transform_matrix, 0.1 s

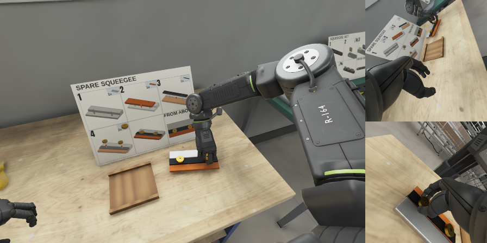R 430 -236 918, 0 0 -100, -99 11 0, 22, tips 13 23 105, 20 57 106, 5 58 105, -9 34 56, -18 33 50. L 342 270 1011, 0 0 -100, -57 82 0, 34, tips 12 -16 104, 20 -62 105, 5 -62 105, -8 -34 56, -18 -33 50. Base. Head -20 43. Camera 130 -28 1423, 69 -25 -68, -34 -94 0
right matrix: -0.111 -0.994 0.000 0.430 -0.994 0.111 -0.003 -0.236 0.003 0.000 -1.000 0.918; gripper: 0.022; thumb: 0.013 0.023 0.105; index: 0.020 0.057 0.106; middle: 0.005 0.058 0.105; ring: -0.009 0.034 0.056; little: -0.018 0.033 0.050
left matrix: -0.820 -0.573 0.001 0.342 -0.573 0.820 0.000 0.270 -0.001 0.000 -1.000 1.011; gripper: 0.034; thumb: 0.012 -0.016 0.104; index: 0.020 -0.062 0.105; middle: 0.005 -0.062 0.105; ring: -0.008 -0.034 0.056; little: -0.018 -0.033 0.050
base: 0.000 0.000 0.000
head: -0.352 0.750

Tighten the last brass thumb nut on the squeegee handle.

right matrix: -0.281 -0.960 0.000 0.429 -0.960 0.281 0.000 -0.235 0.000 0.000 -1.000 0.918; gripper: 0.006; thumb: 0.013 0.032 0.102; index: 0.019 0.050 0.103; middle: 0.005 0.052 0.103; ring: -0.009 0.034 0.054; little: -0.018 0.033 0.049
left matrix: -0.820 -0.573 0.002 0.342 -0.573 0.820 0.001 0.270 -0.002 0.000 -1.000 1.011; thumb: 0.013 -0.016 0.104; ring: -0.008 -0.034 0.055; little: -0.018 -0.033 0.049
